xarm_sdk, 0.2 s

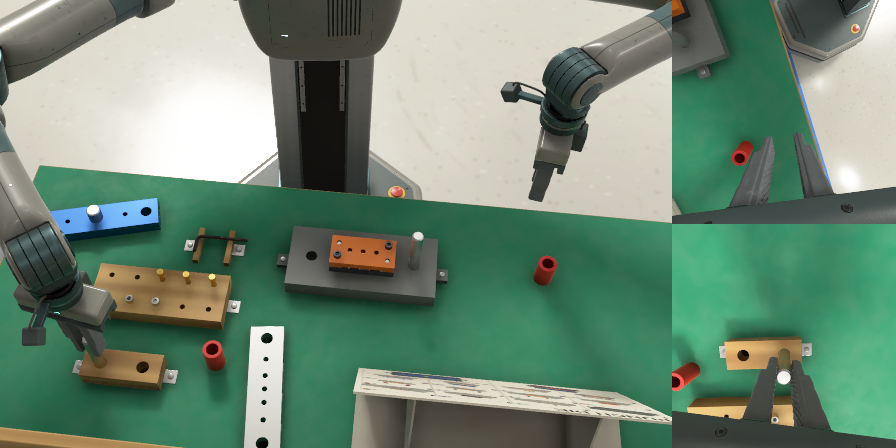R 696 -369 948, 0 0 -100, -31 -95 0, 18. L 435 366 988, 0 0 -100, -95 31 0, 28. Base. Camera 1268 0 2117, -56 1 -83, 2 100 0
right.set_servo_cartesian([696.5, -368.7, 948.4, -179.9, 0.1, -18.0])
right.set_gripper_position(120)
left.set_servo_cartesian([435.5, 365.9, 987.5, 180.0, 0.3, -107.8])
left.set_gripper_position(183)
base.move(0.0, 0.0, 0.0)

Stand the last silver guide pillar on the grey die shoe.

right.set_servo_cartesian([696.7, -368.8, 948.7, -179.7, 0.2, -18.2])
right.set_gripper_position(1)
left.set_servo_cartesian([435.4, 365.9, 987.6, 180.0, 0.3, -107.8])
base.move(-0.1, -0.1, 0.0)
